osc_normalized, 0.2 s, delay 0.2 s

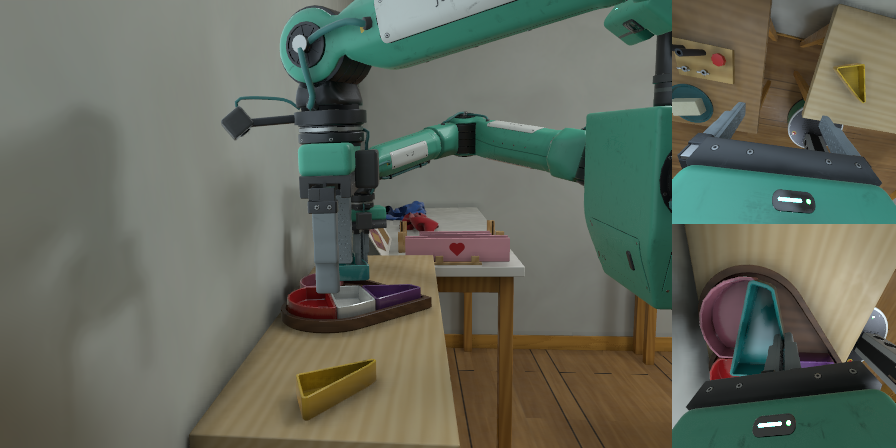R 592 -289 91, 0 0 -100, -95 -32 0, 4. L 558 434 247, 0 0 -100, 0 -100 0, 110. Base. Camera 486 992 376, 12 -98 -15, -99 -12 -3

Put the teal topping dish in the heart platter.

[-0.002, -0.002, -0.092, 0.000, 0.000, 0.000, 1.00, 0.000, 0.000, 0.000, 0.000, 0.000, 0.000, -1.00, 0.000, 0.000, 0.000]
